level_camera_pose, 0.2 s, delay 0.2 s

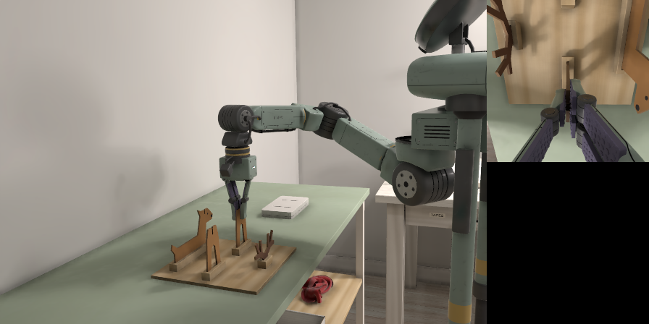R -23 339 1177, 0 100 0, -91 0 41, 3. Base. Camera 452, -1 17 98, 100 4 0
R494585544500600500409500541003 B500500500

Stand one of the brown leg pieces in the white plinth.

R495575547500600500410500544000
